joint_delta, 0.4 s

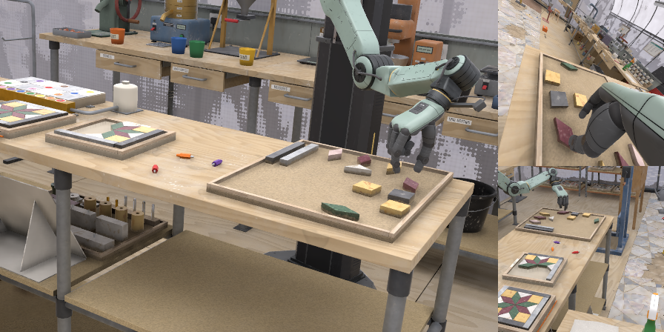R joints -70 41 66 -40 -106 82, 422 555 72, 2 -2 -100, 91 -42 3, 25, tips 20 25 148, 20 86 150, 8 52 90, -13 49 79. Torso joints 664. Base. Camera 1836 1289 535, -71 -63 -31, -68 73 8

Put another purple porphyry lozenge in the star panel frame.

R491514467505511522499t500500500i500499500m500500500r500500500 B500500500
